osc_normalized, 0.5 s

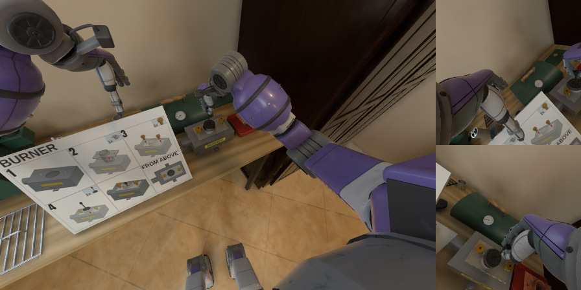R 541 -90 187, 0 0 -100, 97 23 0, 6, tips 15 34 124, 24 56 126, 6 56 125, -10 43 56. L 493 141 333, 0 0 -100, -100 0 0, 96, tips 15 12 123, 21 -106 124, 4 -106 125, -13 -107 122. Base. Head -14 56. Camera 117 -18 580, 54 -14 -83, -25 -97 0

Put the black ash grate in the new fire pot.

[0.012, 0.015, -0.062, 0.000, 0.000, 0.000, 1.00, 0.000, 0.000, 0.000, 0.000, 0.000, 0.000, 0.000, 0.000, 0.000, 0.000, 0.000, 0.000, 0.000, 0.000, 0.000, 0.000, 0.000, 0.000, -1.00, 0.000, 0.000, 0.000, 0.000, 0.000, 0.000, 0.000, 0.000, 0.000, 0.000, 0.000, 0.000, 0.000, 0.000, 0.000, 0.000, 0.000]
